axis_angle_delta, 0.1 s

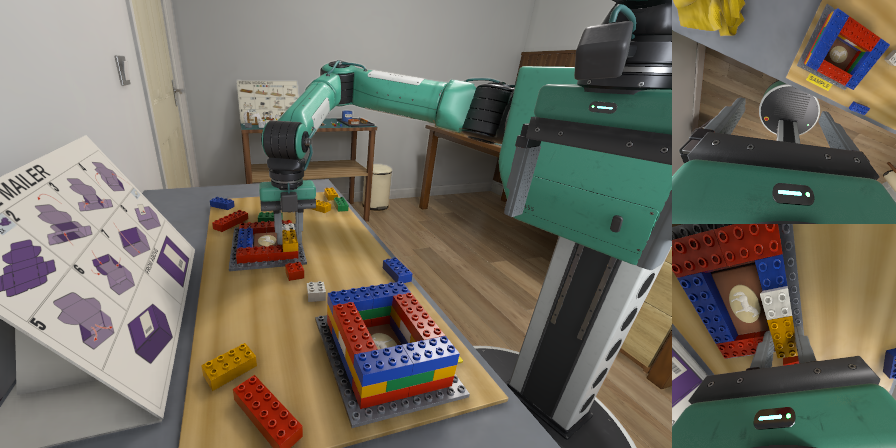R 546 -345 52, 0 0 -100, -95 32 0, 30. L 455 133 260, 0 0 -100, 0 -100 0, 110. Base. Camera 799 264 389, -47 -77 -42, -86 51 3

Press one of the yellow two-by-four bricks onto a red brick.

right position: -0.1 0.0 -0.2; rotation: 0.17 0.96 -0.20 0.2; gripper: 4.6
left position: 0.0 0.0 0.0
base: 0.0 0.0 0.0
